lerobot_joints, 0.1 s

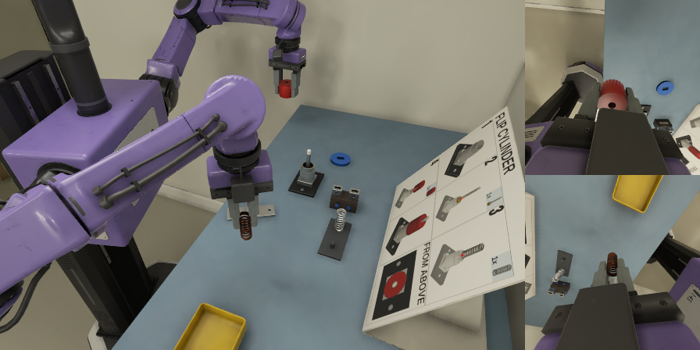R joints 143 52 65 116 88 114 -86, 399 -186 166, 1 1 -100, -96 -29 -1, 19. L joints 170 58 26 108 -19 -113 133, 431 348 161, 0 0 -100, 92 -39 0, 44. Torso joints 569. Base. Camera 494 -570 574, -12 77 -62, 99 13 -3
{"right_j1.pos": 143.0, "right_j2.pos": 51.9, "right_j3.pos": 64.7, "right_j4.pos": 116.1, "right_j5.pos": 87.9, "right_j6.pos": 113.5, "right_j7.pos": -86.3, "right_grip.pos": 20, "left_j1.pos": 169.5, "left_j2.pos": 58.3, "left_j3.pos": 26.1, "left_j4.pos": 107.7, "left_j5.pos": -19.4, "left_j6.pos": -112.6, "left_j7.pos": 132.7, "left_grip.pos": 46, "t1.pos": 568.9, "forward.pos": 0.0, "left.pos": 0.0, "turn_left.pos": 0.0}

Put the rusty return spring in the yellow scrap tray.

{"right_j1.pos": 150.9, "right_j2.pos": 64.4, "right_j3.pos": 57.8, "right_j4.pos": 121.7, "right_j5.pos": 80.7, "right_j6.pos": 121.9, "right_j7.pos": -96.5, "right_grip.pos": 0, "left_j1.pos": 169.6, "left_j2.pos": 58.2, "left_j3.pos": 26.1, "left_j4.pos": 107.7, "left_j5.pos": -19.4, "left_j6.pos": -112.6, "left_j7.pos": 132.7, "left_grip.pos": 36, "t1.pos": 568.9, "forward.pos": 0.1, "left.pos": 0.0, "turn_left.pos": 0.0}
